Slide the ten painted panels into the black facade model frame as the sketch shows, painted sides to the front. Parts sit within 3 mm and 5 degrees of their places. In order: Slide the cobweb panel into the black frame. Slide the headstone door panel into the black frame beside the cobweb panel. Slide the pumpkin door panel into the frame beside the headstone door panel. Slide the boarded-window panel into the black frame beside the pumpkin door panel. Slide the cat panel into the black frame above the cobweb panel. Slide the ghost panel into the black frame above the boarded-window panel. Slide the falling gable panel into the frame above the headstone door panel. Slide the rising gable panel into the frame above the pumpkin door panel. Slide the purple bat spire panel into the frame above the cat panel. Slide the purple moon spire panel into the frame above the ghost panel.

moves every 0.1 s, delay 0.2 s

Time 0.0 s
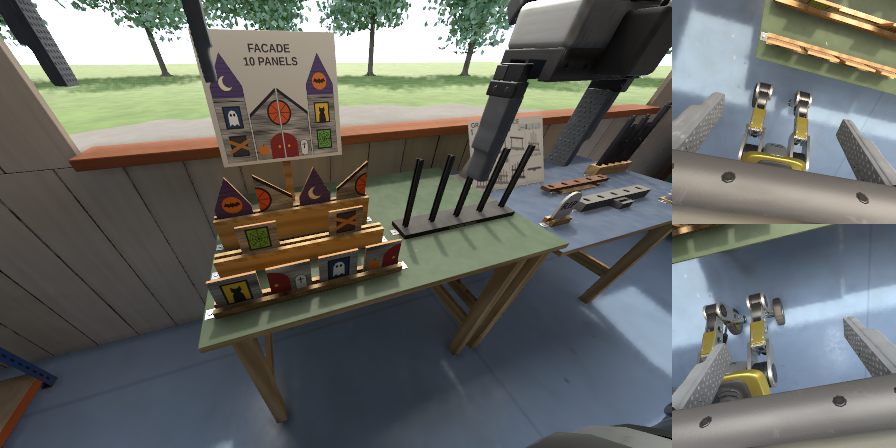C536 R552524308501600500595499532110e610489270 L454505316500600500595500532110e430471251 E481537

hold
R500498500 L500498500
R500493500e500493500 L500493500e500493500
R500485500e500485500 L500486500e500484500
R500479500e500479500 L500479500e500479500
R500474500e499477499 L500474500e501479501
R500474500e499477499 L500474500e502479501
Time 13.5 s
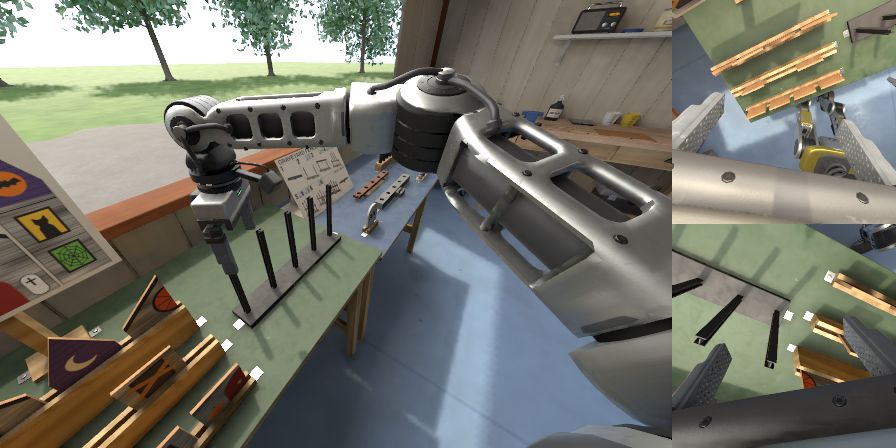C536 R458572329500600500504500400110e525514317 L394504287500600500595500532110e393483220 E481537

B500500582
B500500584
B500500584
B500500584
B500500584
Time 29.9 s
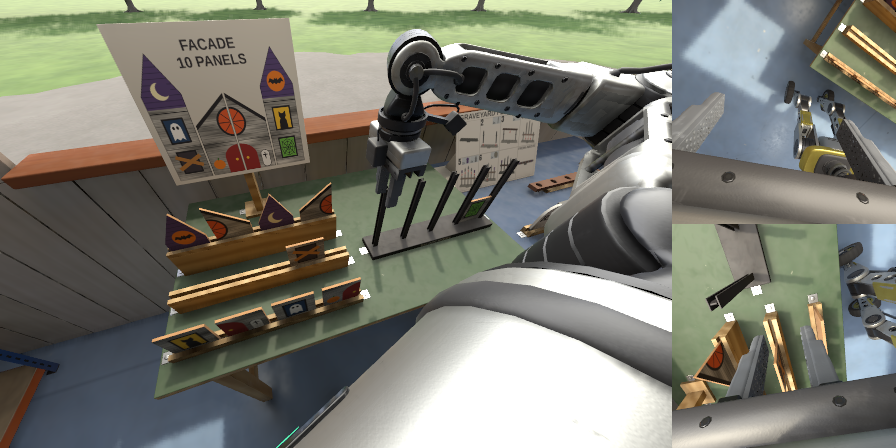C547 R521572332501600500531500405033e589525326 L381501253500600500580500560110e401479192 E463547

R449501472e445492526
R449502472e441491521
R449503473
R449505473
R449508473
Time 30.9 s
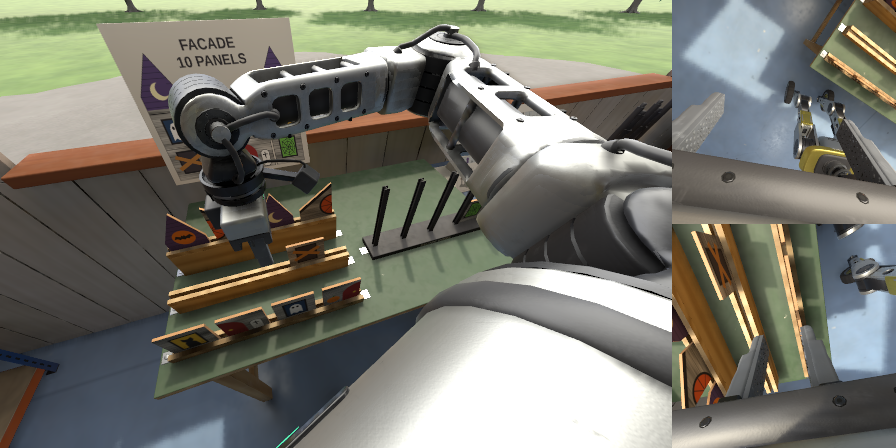C547 R467578303501600500531499405033e526523338 L381501253500600500580500560110e401479192 E463547

R470544485
R481545491
R490541496
R497531499
R500520500
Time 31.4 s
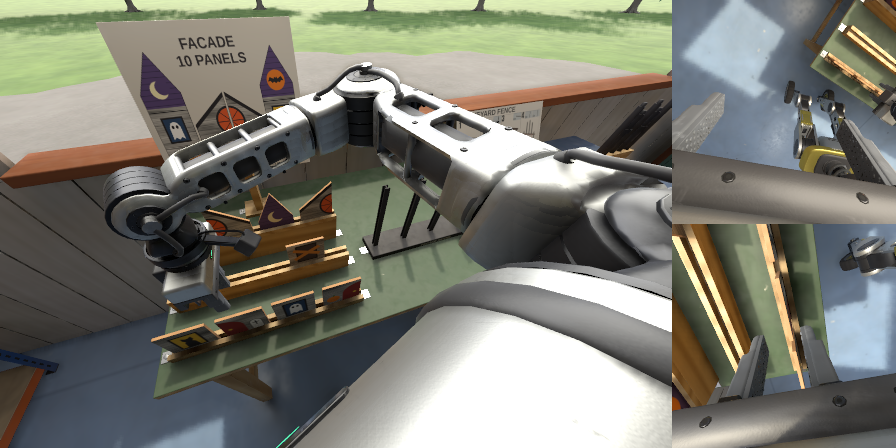C547 R451598294501600500531499405033e510533332 L381500253500600500580500560110e401479192 E463547

R500510501
R500505501
hold
hold
R501500500
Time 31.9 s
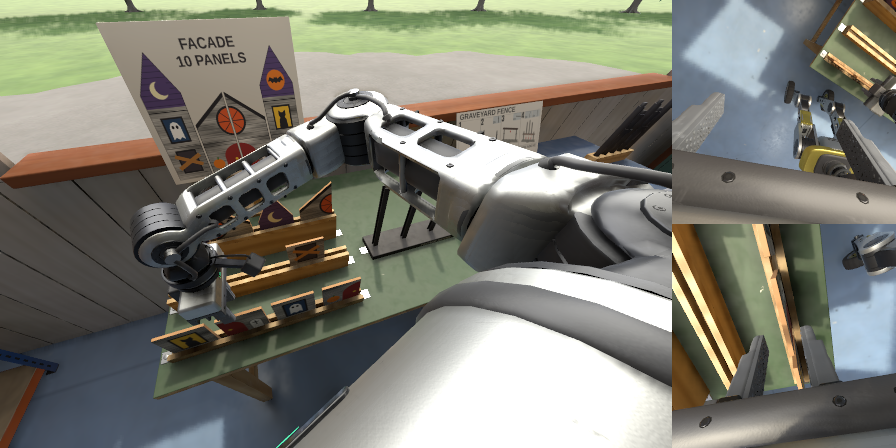C546 R451606294500600500531500405033e510536332 L381500253500600500580500560110e401479192 E463547

hold
R500501500
R500508500
R500515499
R500520499
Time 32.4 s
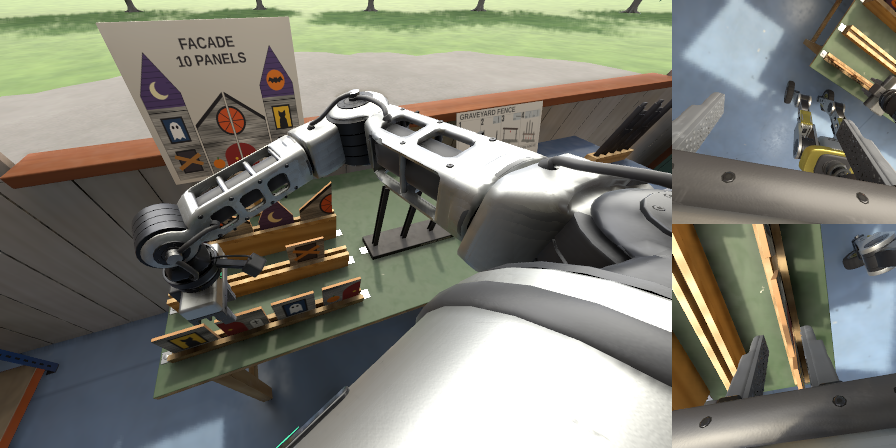C546 R451607294500600500531500405033e510537332 L381500253500600500580500560110e401479192 E463547

R500521500
R500517500
R500511500
R500506500
hold
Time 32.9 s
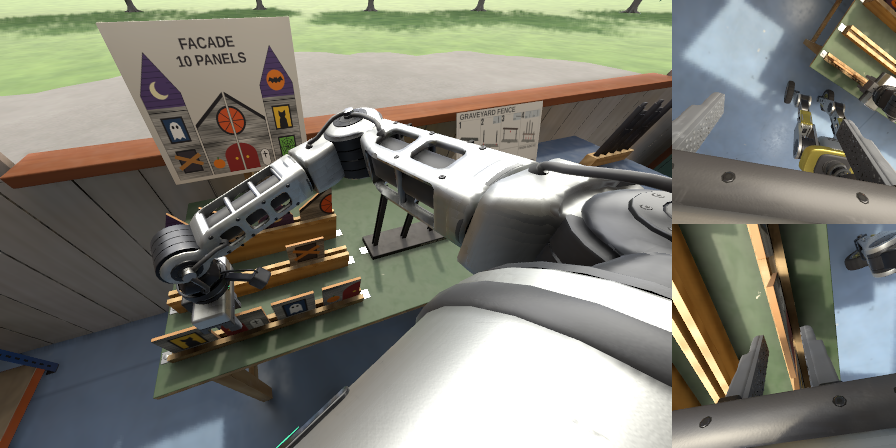C547 R451616294500600500531500405033e509542331 L381500253500600500580500560110e401479192 E463547

R500500500
R500499500500500500467
hold
hold
hold
hold
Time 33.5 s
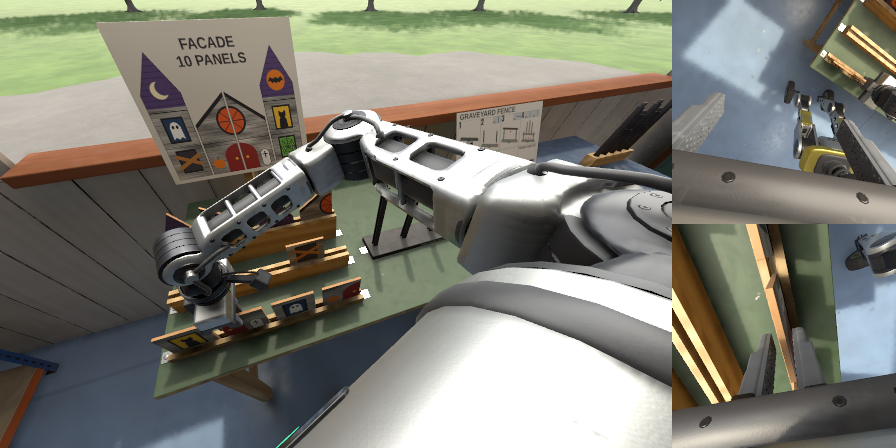C546 R451617294500600500531500405005e509542331 L381500253500600500580500560110e401479192 E463547

hold
R500493500
R500484500
R500470500
R501459500
R501451500
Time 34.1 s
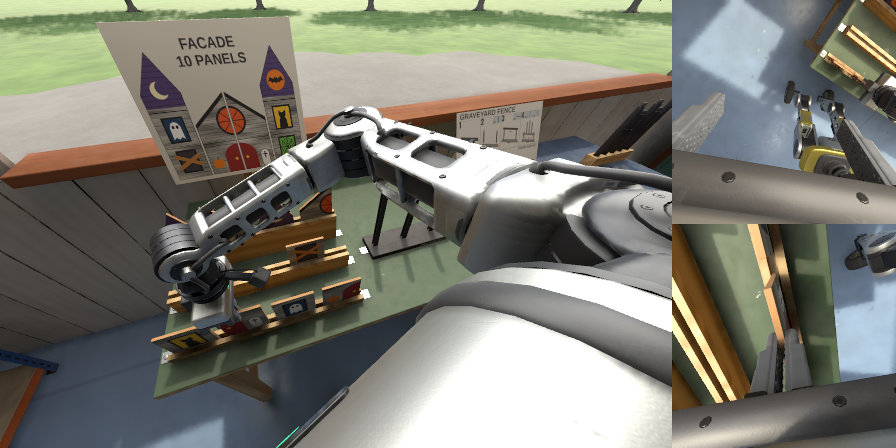C547 R451612294500600500531500405005e510538332 L381500253500600500580500560110e401479192 E463547

R503446501
R507445504
R513446508
R521451513
R528455517
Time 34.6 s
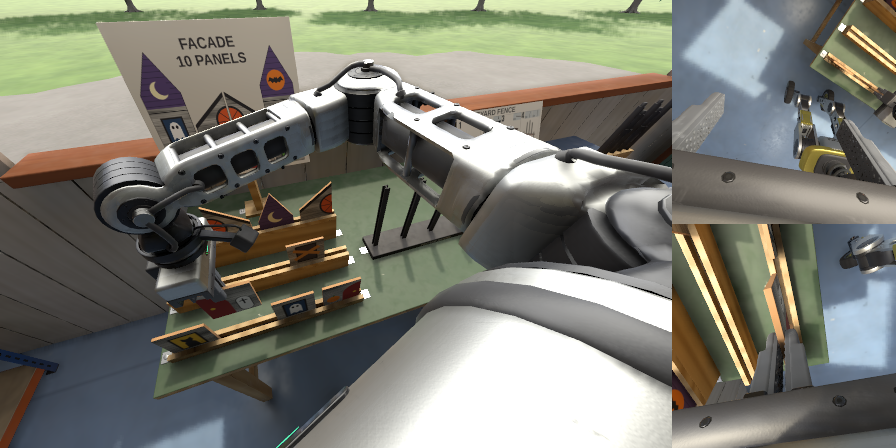C546 R453585295500600500531500405005e515524334 L381500253500600500580500560110e401479192 E463547

R535462520
R540468523e546485509
R544475525e552488507
R546479527
R547484528
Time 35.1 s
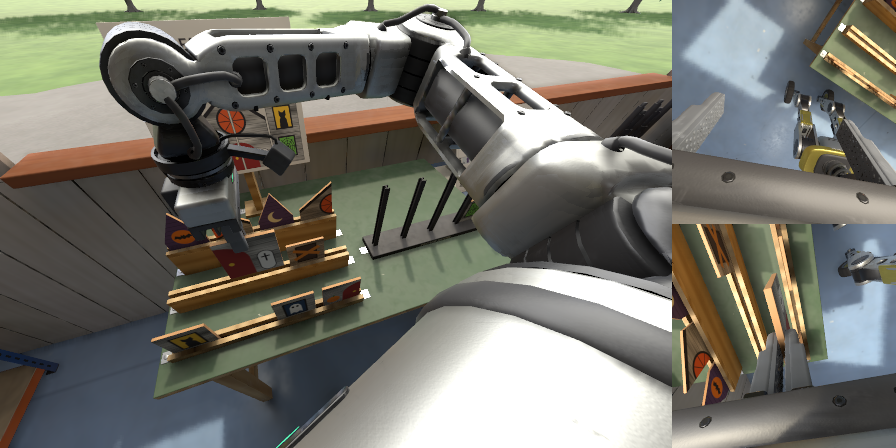C547 R471564305500600500531500405005e537515339 L381501253500600500580500560110e401479192 E463547

R547487528
R548491528
R549493529
R549495529
R549497529
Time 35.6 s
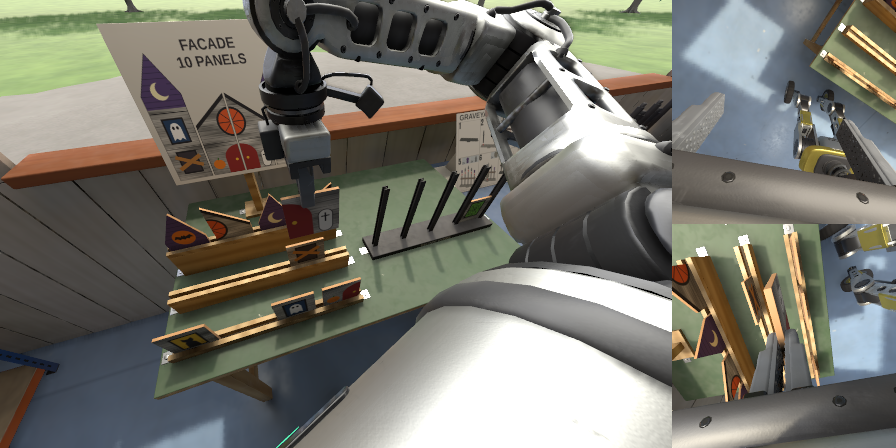C547 R496557320500600500531500405005e567518336 L381501253500600500580500560110e401479192 E463547

R549498529
R549499529
R549500529
R549500528
R550499529
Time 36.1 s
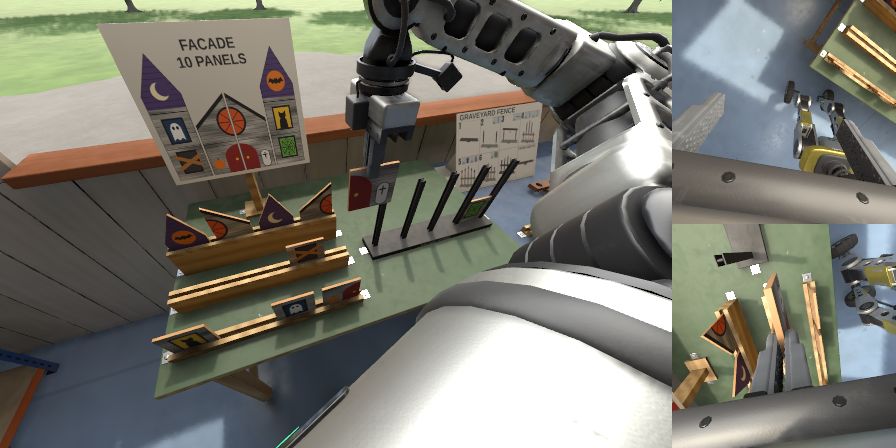C547 R522556335500600500531500405005e591524324 L381501253500600500580500560110e401479192 E463547

R549500529
R549500529
R549500529
R549500528
R549500528
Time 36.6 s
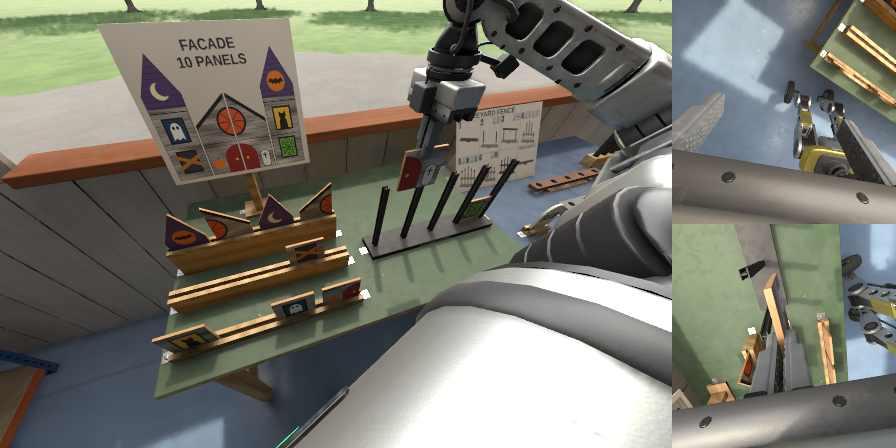C547 R548556350500600499531499405005e604528311 L381501253500600500580500560110e401479192 E463547

R549500529e506504493
R548500529e503503497
R544500527e501501500
R539501524e500499502
R529504518e499500503
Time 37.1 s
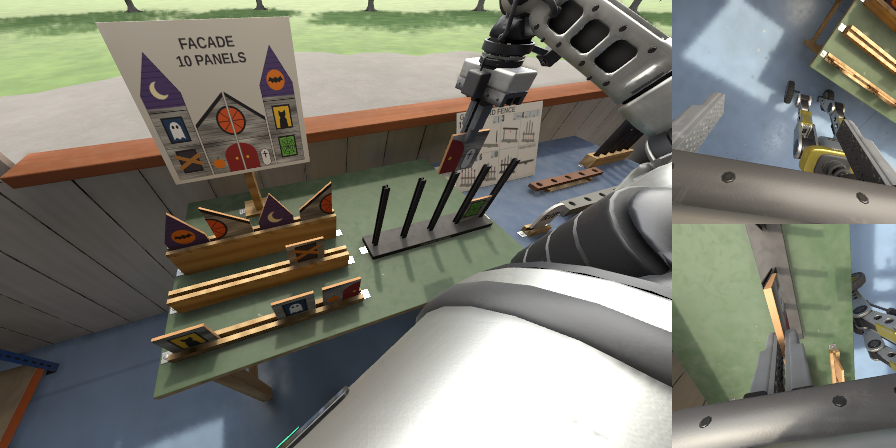C547 R574555365500600499531499405005e606529308 L381500253500600500580500560110e401479192 E463547

R519505513e500500502
R509506507e500500501
R502505503e501500500
R500503501e501501499
Re501500500
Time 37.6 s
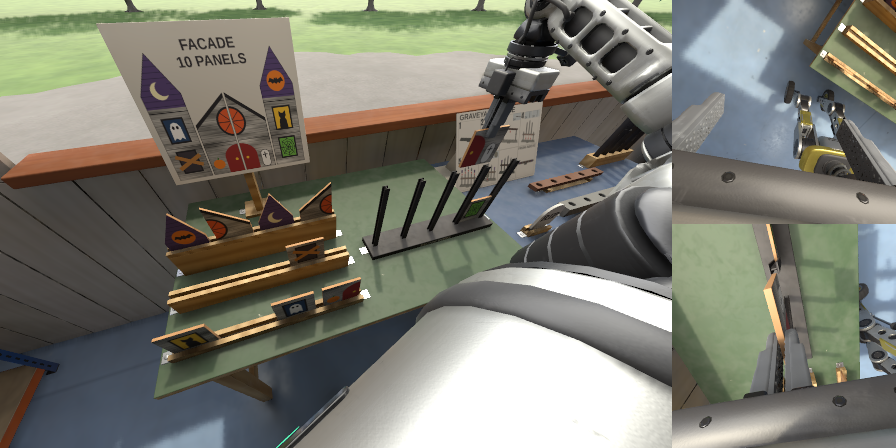C547 R586558372500600500531500405005e606529308 L381500253500600500580500560110e401479192 E463547

hold
hold
R500503500
R501505500
R501508500
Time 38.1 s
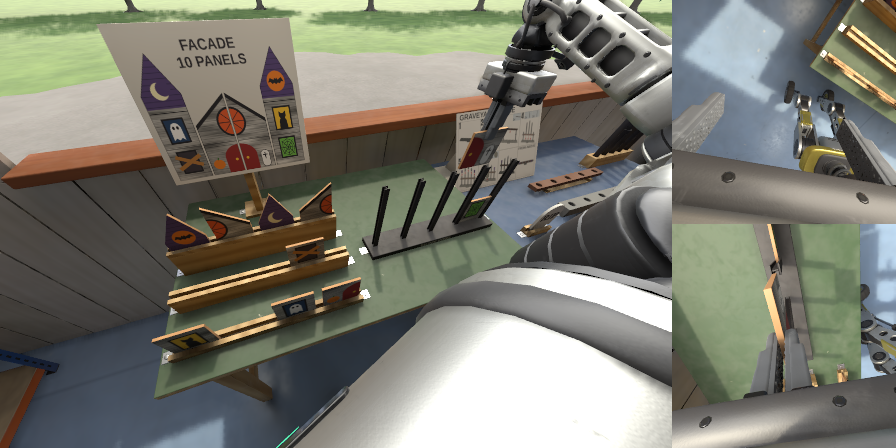C546 R586559372500600500531500405005e606529308 L381501253500600500580500560110e401479192 E463547

R500511500
R499518500
R500528500
R500541500
R500551500e504505493 Le500500500
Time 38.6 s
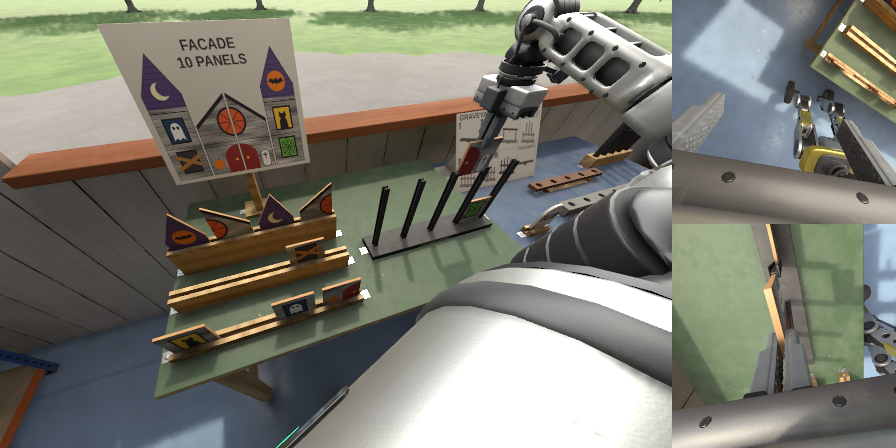C546 R586568372500600500531500405005e608529306 L381501253500600500580500560110e401479192 E463547

R500556500
R500557501
R500556501
R500553501
R500546501
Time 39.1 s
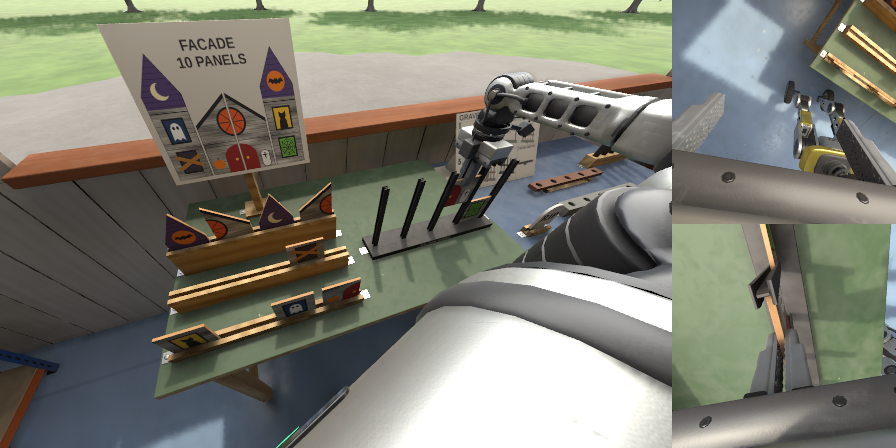C546 R586597372500600499531499405005e608530305 L381501253500600500580500560110e401479192 E463547

R500537501
R500526500
R500517500
R500508500
hold
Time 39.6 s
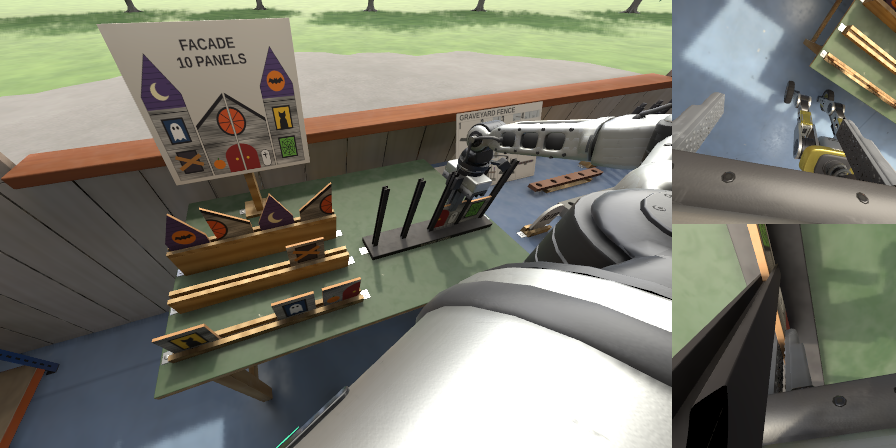C547 R586614372500600500531500405005e605531309 L381501253500600500580500560110e401479192 E463547

hold
hold
R500501500500500500528
hold
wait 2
R500494500
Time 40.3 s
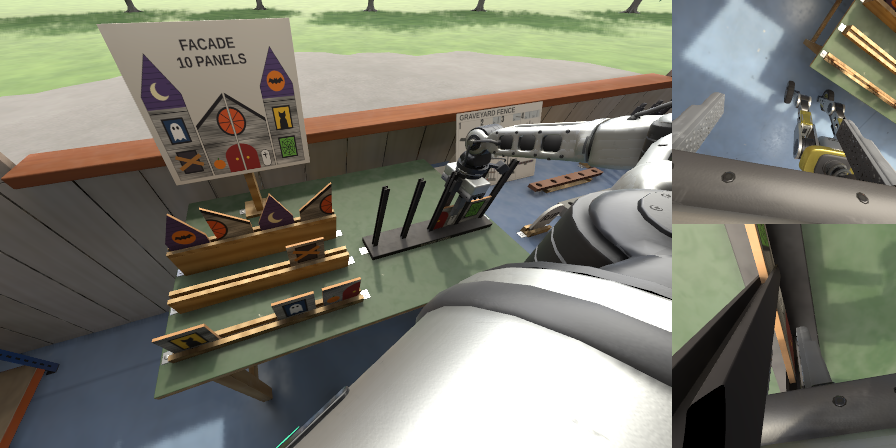C547 R586615372500600500531500405033e605531309 L381501253500600500580500560110e401479192 E463547

R500485501
R500472501
R500459500
R500449499e506501488
R500445499e505503491
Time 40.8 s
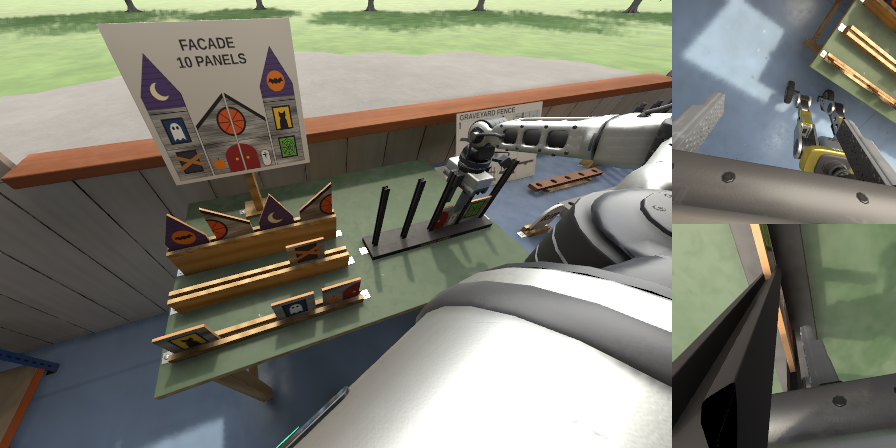C547 R586607372500600500531500405033e607530306 L381501253500600500580500560110e401479192 E463547

R499444499e503502496
R496444497
R486453490
R470469479
R459485470
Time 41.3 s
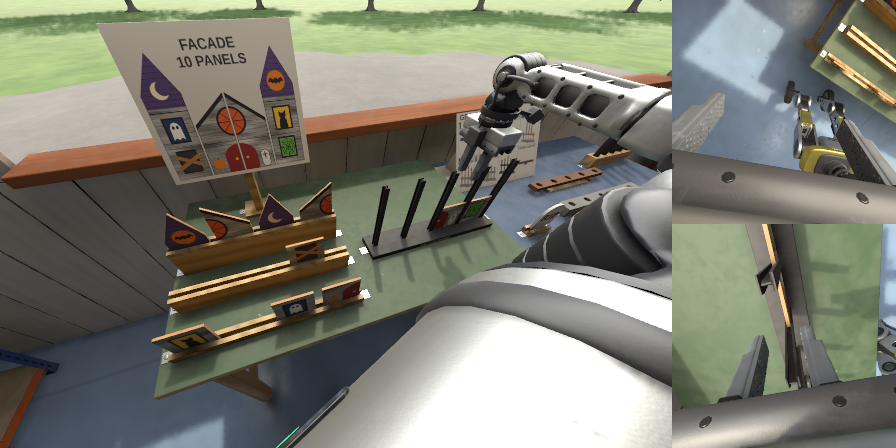C547 R585577371500600500531500405033e609530303 L381500253500600500580500560110e401479192 E463547

R454494466
R453499465
R452501466e498502504
R452502466
R452501465
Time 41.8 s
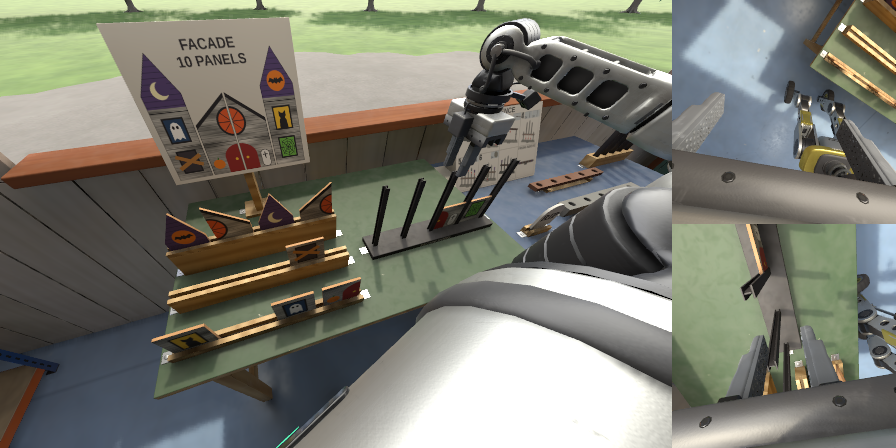C546 R563571355501600500531500405033e609530303 L381500253500600500580500560110e401479193 E463547

R452501465
R453501465
R453503465
R453505466e476493530
R453508466e470491532
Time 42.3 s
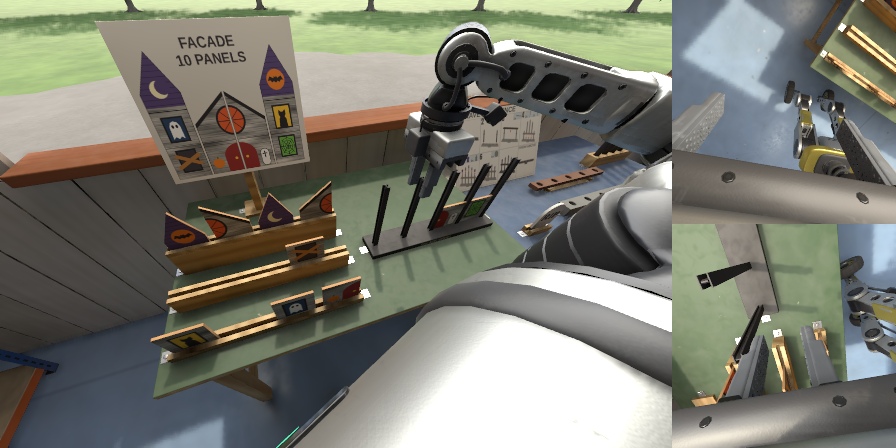C546 R538571337501600500531500405033e603528313 L381500253500600500580500560110e401479193 E463547

R454513466e464491533 Le499497498
R456520468e460494532
R459526471e456501531
R465534475e458508526
R472543479e462512520
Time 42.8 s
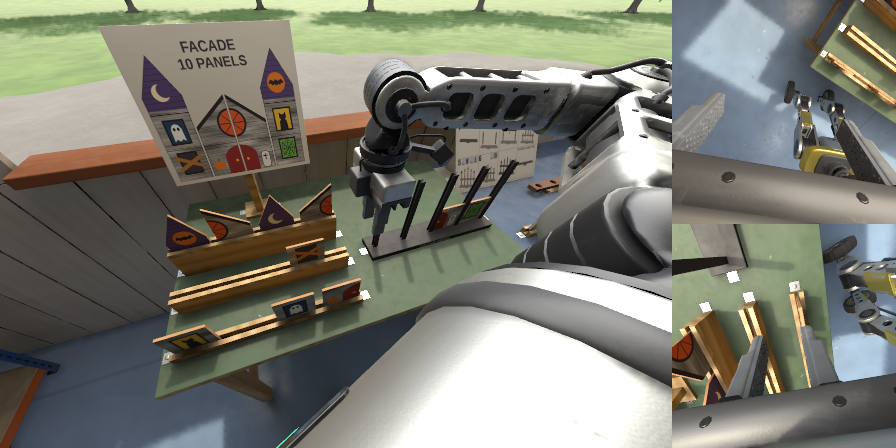C547 R515578319501600500531500405033e583526330 L381501253500600500580500560110e401479192 E463547

R481548486
R489546493
R496536497
R500524499
R500514501
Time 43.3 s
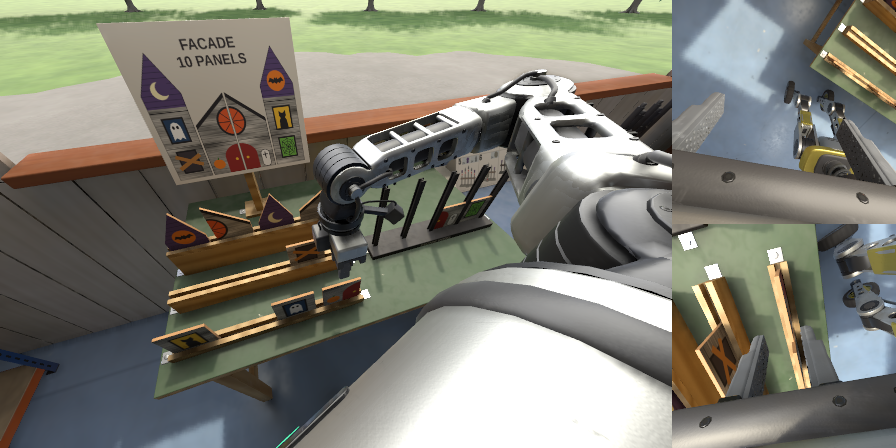C547 R503601311501600500531499405033e569534336 L381501253500600500580500560110e401479192 E463547

R500507501
R500503500
R500501500
hold
hold
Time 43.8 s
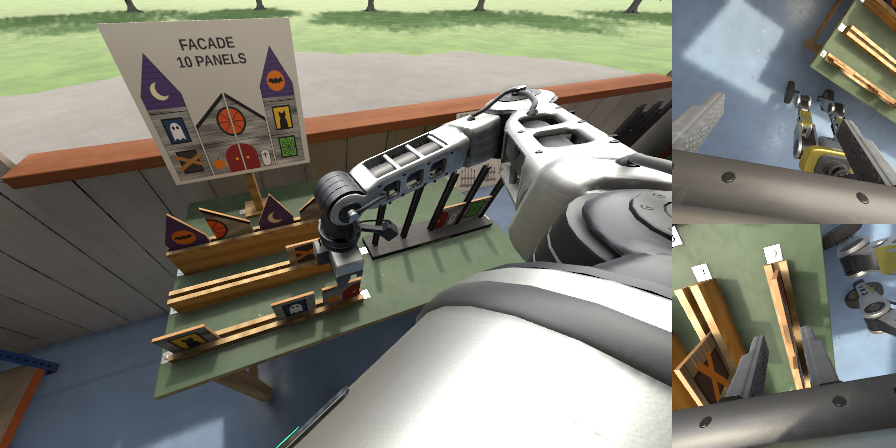C546 R503606311500600500531500405033e569536336 L381501253500600500580500560110e401479192 E463547

R500508499
R500515499
R500521499
R500521500
R501517500
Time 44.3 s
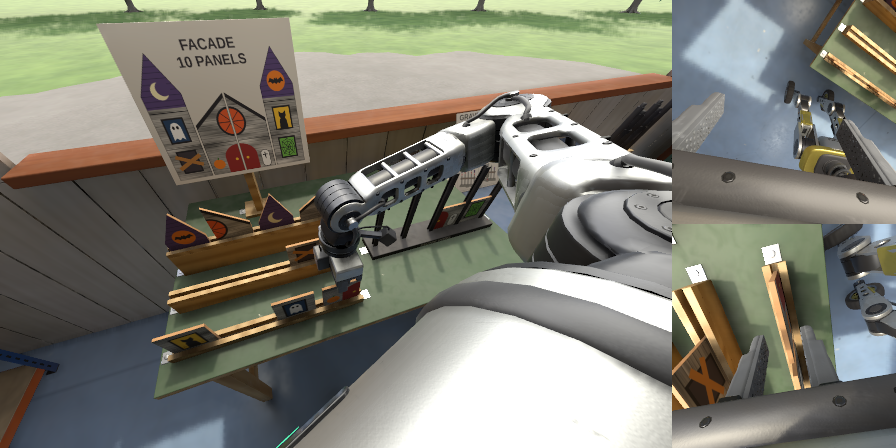C546 R503612311500600500531500405033e568539336 L381501253500600500580500560110e401479192 E463547

R500511500
hold
R500502500
hold
R500500500500500500467
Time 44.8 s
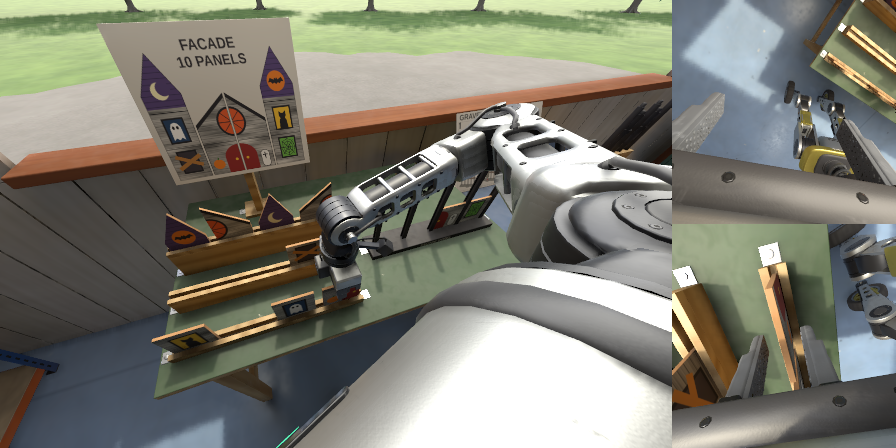C547 R503617311500600500531500405033e567541336 L381501253500600500580500560110e401479192 E463547

hold
hold
hold
hold
hold
hold
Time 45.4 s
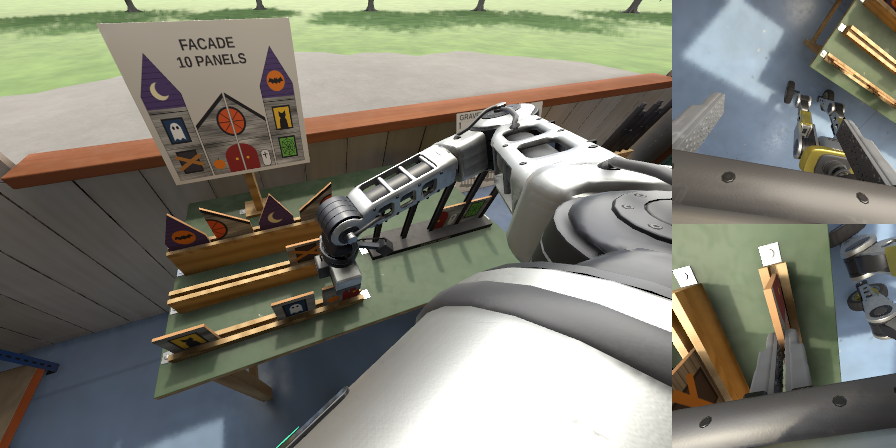C547 R503617311500600500531500405005e567541336 L381501253500600500580500560110e401479192 E463547

hold
R500493500
R500484500
R500472500e503485501
R500462500
R500453500
R501448501
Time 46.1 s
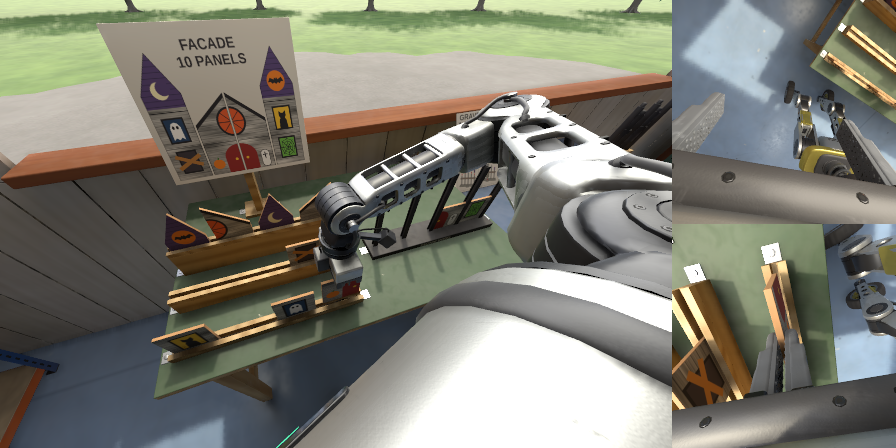C547 R503606311500600500531500405005e569536336 L381501253500600500580500560110e401479192 E463547

R502446502
R503445503
R506446505e509475495
R509447508e512477493
R514450513
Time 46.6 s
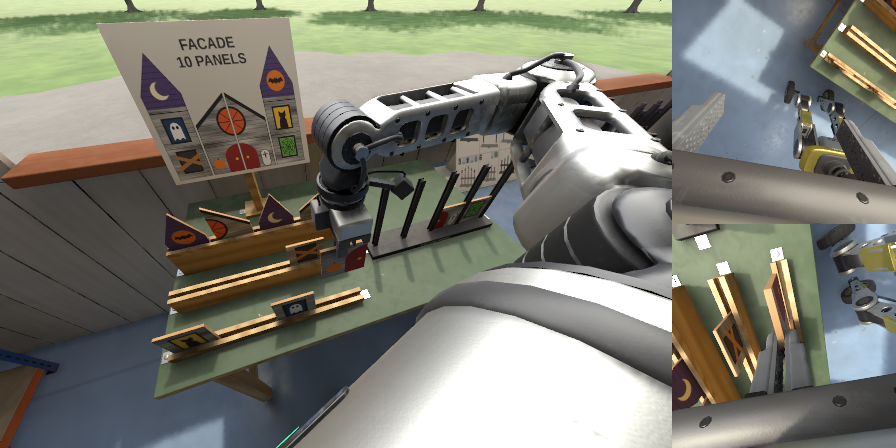C547 R505578312500600500531500405005e573524335 L381501253500600500580500560110e401479192 E463547

R520454518
R528464525
R534476531
R539488535
R541496537
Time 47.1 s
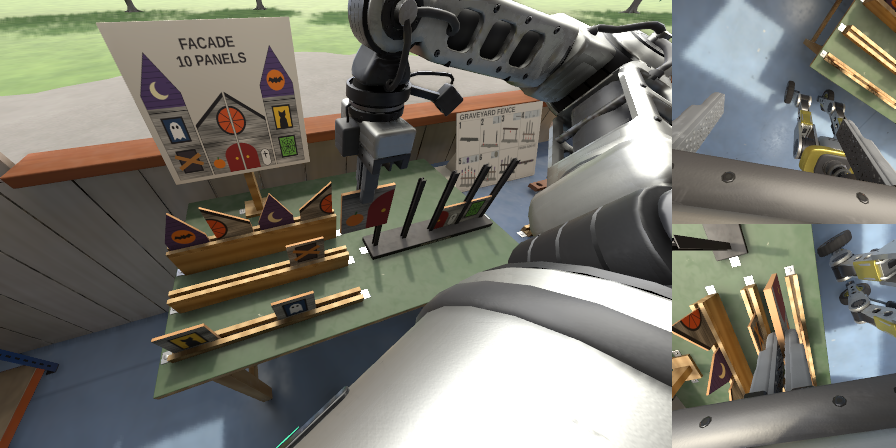C546 R517556323500600499531500405005e586521327 L381500253500600500580500560110e401479192 E463547

R541500537
R541501537
R541501538
R541501538
R541501538
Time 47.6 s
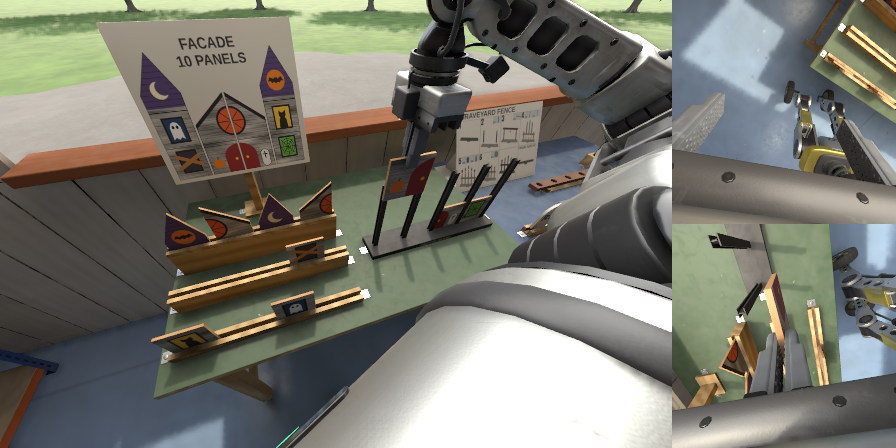C546 R539555342500600499531499405005e600527316 L381500253500600500580500560110e401479192 E463547

R541501537
R537501534
R532502530
R525504523
R517506516
